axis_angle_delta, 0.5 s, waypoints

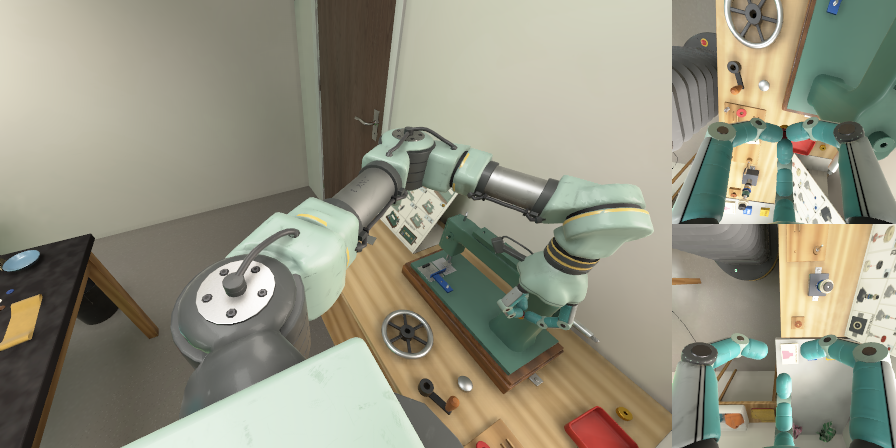R 304 -349 397, 0 0 -100, 86 -51 0, 40, tips 0 -28 133, 24 14 133, -24 14 133. L 492 171 249, 0 0 -100, 73 69 -1, 7, tips 0 12 133, 9 -5 132, -11 -5 133. Base. Head 65 41. Camera 62 75 708, 32 68 -65, 90 -43 0

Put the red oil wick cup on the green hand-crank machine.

right position: 0.0 0.0 0.0; gripper: 4.0; thumb: 0.0 0.0 0.0; index: 0.0 0.0 0.0; middle: 0.0 0.0 -0.1
left position: 9.2 9.4 5.2; rotation: 0.01 -0.01 1.00 14.2; gripper: 0.0; thumb: 0.0 -0.5 -0.3; index: -0.5 0.3 -0.4; middle: 0.7 0.4 -0.5
